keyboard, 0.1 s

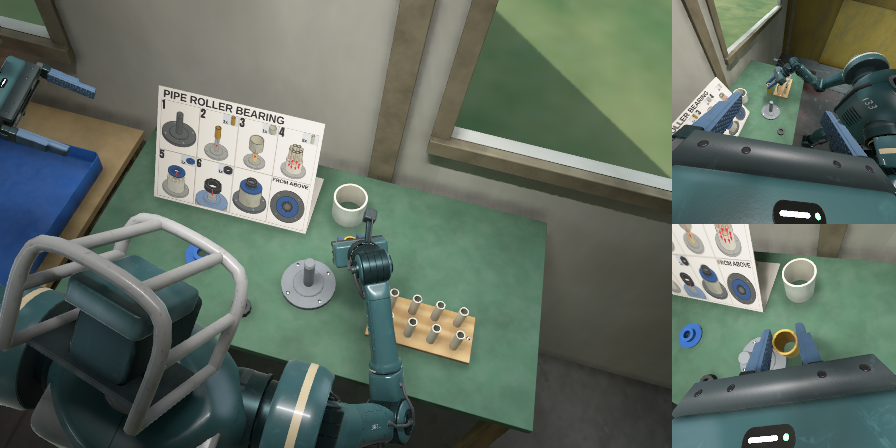R 107 1083 679, -14 69 71, 98 0 19, 32. L -375 699 650, 91 40 -9, -13 8 -99, 110. Base. Camera 1262, 6 83 55, 100 -7 0

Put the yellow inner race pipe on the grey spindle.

R> a20 r7 s5 q3 x8
